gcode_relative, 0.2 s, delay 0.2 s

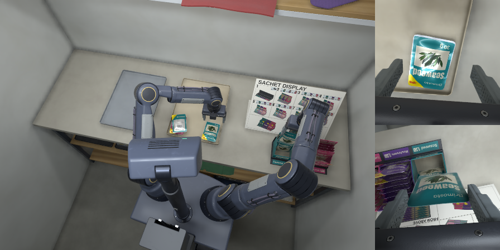R 416 -377 254, -3 6 -100, 0 100 6, 79. L 473 -5 97, 1 -4 -100, 13 -99 4, 92. Base. Camera -159 -134 1305, 41 19 -89, 32 -95 -5

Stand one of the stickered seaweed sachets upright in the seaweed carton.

T1 G91 G1 X-0.6 Y-0.7 Z-0.4 A-0.2 B0.1 C0.3 S77.5
T2 G91 G1 X0.0 Y0.4 Z-0.1 A0.2 B0.2 C-0.3 S92.1
